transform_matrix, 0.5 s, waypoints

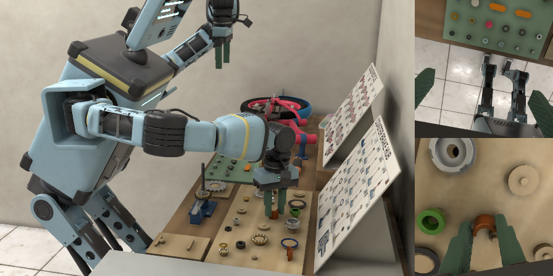R 595 -218 33, 0 -1 -100, -82 -58 0, 27. L 354 213 354, 0 0 -100, 0 -100 0, 110. Base. Camera 715 -1389 627, -24 92 -32, 97 25 -1
right matrix: 0.578 -0.816 0.001 0.595 -0.816 -0.578 -0.006 -0.218 0.005 0.002 -1.000 0.033; gripper: 0.027
left matrix: 1.000 0.003 0.001 0.354 0.003 -1.000 0.000 0.213 0.001 0.000 -1.000 0.354; gripper: 0.110
base: 0.000 0.000 0.000

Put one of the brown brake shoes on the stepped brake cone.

right matrix: 0.633 -0.774 -0.001 0.580 -0.774 -0.633 -0.005 -0.216 0.004 0.004 -1.000 0.069; gripper: 0.000
